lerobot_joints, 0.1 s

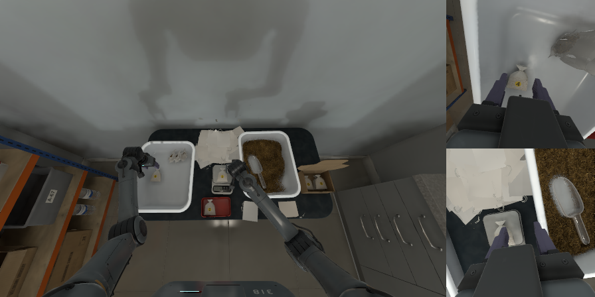R joints 8 7 -38 86 2 -75 37, 468 -63 124, 31 -1 -95, -1 -100 0, 56. L joints 16 11 21 63 -23 -80 0, 488 432 89, 0 0 -100, 1 -100 0, 56. Torso joints 592. Base. Head 0 66. Camera 219 0 962, 41 0 -91, 0 -100 0
{"right_j1.pos": 8.1, "right_j2.pos": 7.4, "right_j3.pos": -38.0, "right_j4.pos": 86.5, "right_j5.pos": 2.3, "right_j6.pos": -74.6, "right_j7.pos": 37.2, "right_grip.pos": 59, "left_j1.pos": 16.0, "left_j2.pos": 10.5, "left_j3.pos": 20.9, "left_j4.pos": 62.6, "left_j5.pos": -22.7, "left_j6.pos": -80.5, "left_j7.pos": 0.2, "left_grip.pos": 59, "t1.pos": 592.1, "forward.pos": 0.0, "left.pos": 0.0, "turn_left.pos": 0.0, "pan.pos": 0.0, "tilt.pos": 66.0}

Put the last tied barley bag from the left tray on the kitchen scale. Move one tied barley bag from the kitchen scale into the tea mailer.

{"right_j1.pos": 13.0, "right_j2.pos": 3.1, "right_j3.pos": -43.5, "right_j4.pos": 79.2, "right_j5.pos": 5.6, "right_j6.pos": -74.0, "right_j7.pos": 39.3, "right_grip.pos": 60, "left_j1.pos": 15.9, "left_j2.pos": 10.5, "left_j3.pos": 20.9, "left_j4.pos": 62.7, "left_j5.pos": -22.7, "left_j6.pos": -80.5, "left_j7.pos": 0.2, "left_grip.pos": 59, "t1.pos": 592.1, "forward.pos": 0.0, "left.pos": 0.0, "turn_left.pos": 0.0, "pan.pos": 0.1, "tilt.pos": 65.9}
